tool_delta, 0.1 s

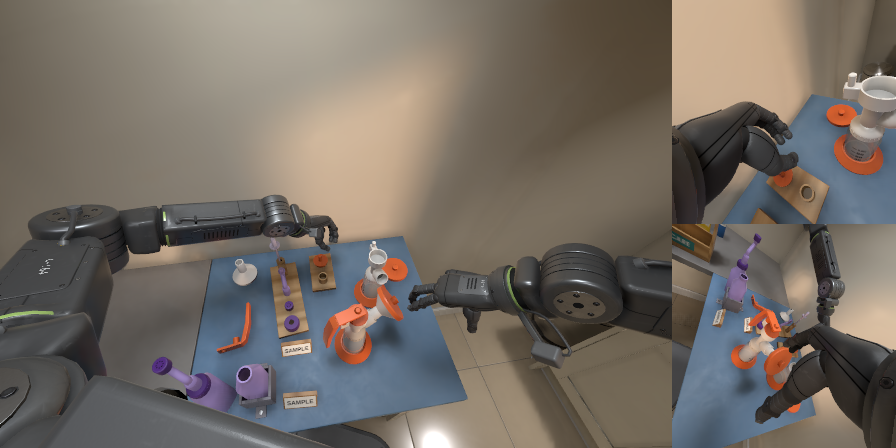R 181 449 180, -2 100 0, -90 -1 43, 81, tips 12 -11 103, 20 89 104, 6 89 105, -8 33 55, -18 33 50. L -17 565 419, 32 93 -18, -43 -3 -90, 19, tips 13 -25 103, 20 -57 105, 5 -57 104, -9 -34 55, -18 -33 50. Base. Camera 726, 0 76 65, 100 0 0

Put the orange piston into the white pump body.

R504496499500500500500t500500500i500500500m500500500r500500499l500500499 L464496517501480497492t501489497i499507498m500506499r501500499l500500499 B500500500
